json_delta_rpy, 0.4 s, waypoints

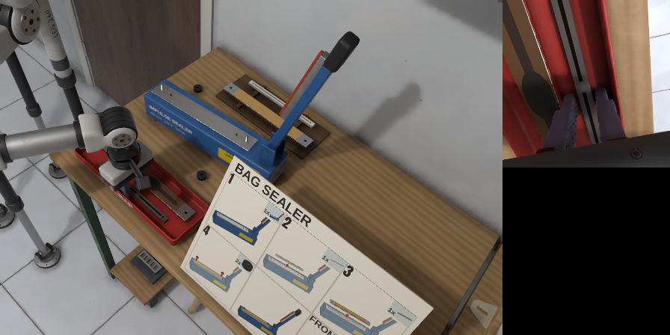R 606 -62 816, 0 1 -100, -13 -99 -1, 22. Base. Camera 1092 -437 1725, -26 53 -81, 83 55 9

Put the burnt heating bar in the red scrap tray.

{"arm": {"position": {"x": 1.0, "y": 3.9, "z": 37.7}, "rotation": {"roll": 0.1, "pitch": 0.0, "yaw": 0.0}}, "base": {"forward": 0.1, "left": -0.1, "turn_left": 0.0}}
